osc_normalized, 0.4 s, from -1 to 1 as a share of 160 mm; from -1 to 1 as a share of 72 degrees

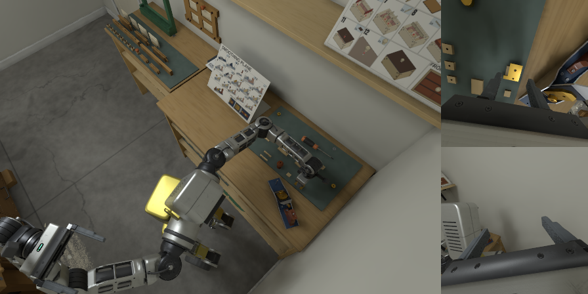R -39 -273 683, 97 6 -24, 8 -99 7, 110. L 457 367 78, 0 0 -100, -43 -90 0, 53. Base. Camera 314 -164 1321, -23 41 -88, 93 37 -7

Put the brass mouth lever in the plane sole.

[0.000, 0.000, 0.000, 0.000, 0.000, 0.000, -1.00, 0.002, 0.003, -0.041, 0.000, 0.000, 0.000, 0.04, 0.000, 0.000, 0.000]
